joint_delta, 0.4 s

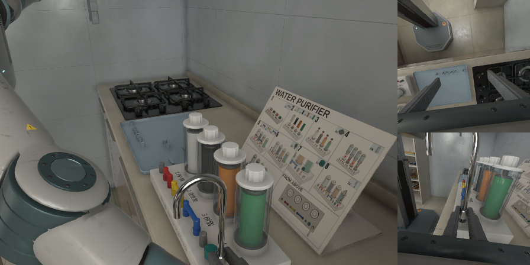R joints 43 60 -69 34 -24 106 -129, 485 -524 92, 2 96 -26, 100 -3 0, 21. L joints 125 77 -90 126 -62 112 -125, 381 414 452, 0 0 -100, 0 100 0, 128. Torso joints 784. Base. Camera 295 -907 532, 33 85 -40, 93 -37 -1

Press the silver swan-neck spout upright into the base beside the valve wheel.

R509488497474491515499480 L500500500500500500501500 B500500500
